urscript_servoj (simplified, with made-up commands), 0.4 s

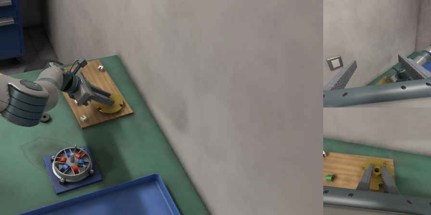R joints 70 53 -106 100 12 -56 -80, 726 -387 47, 74 -17 -65, -22 -98 0, 27. L joints 37 13 -17 138 -129 73 10, 559 -12 463, 55 -83 -7, -83 -55 6, 128. Torso joints 815. Camera 18 -1344 1222, 51 49 -71, 77 -63 12
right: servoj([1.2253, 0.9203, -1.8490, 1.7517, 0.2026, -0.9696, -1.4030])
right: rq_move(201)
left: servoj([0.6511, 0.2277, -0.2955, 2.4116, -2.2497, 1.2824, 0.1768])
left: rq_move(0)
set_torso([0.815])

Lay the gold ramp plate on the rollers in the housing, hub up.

right: servoj([1.2566, 0.9439, -1.8442, 1.7968, 0.2373, -0.9983, -1.4255])
right: rq_move(217)
